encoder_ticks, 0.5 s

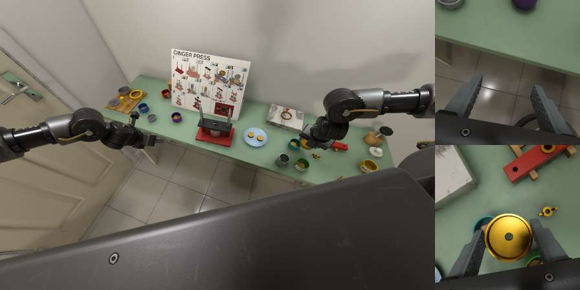R joints 93 70 -120 130 -78 -40 25, 377 -498 90, 26 -33 -91, -80 -60 -1, 60. L joints 78 43 -101 111 -45 -32 -65, 557 195 77, 46 -26 -85, -50 -87 0, 65. Torso joints 766. Base. Camera 117 -15 647, 51 -11 -85, -21 -98 0
3109,2841,680,3532,1156,1596,2334,60,2938,2532,896,3309,1534,1687,1311,65,766,0,0,2048

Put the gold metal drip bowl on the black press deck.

3180,2547,579,3512,1176,1661,2523,48,2943,2531,884,3307,1544,1688,1310,65,768,0,0,2048
